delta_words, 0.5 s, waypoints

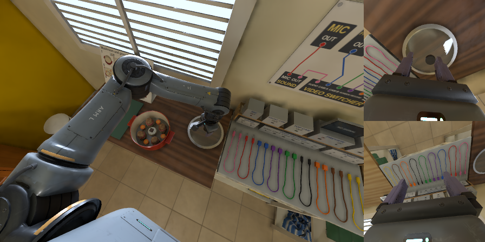R 552 361 -75, 0 100 0, -88 0 48, 94. L 133 640 256, 0 100 0, -34 0 94, 56. Base. Head 29 64. Camera 1557, 0 90 44, 100 0 0

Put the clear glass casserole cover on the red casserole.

R right 0 L right 23 down 4 away 43 tipaway 0 B500500500
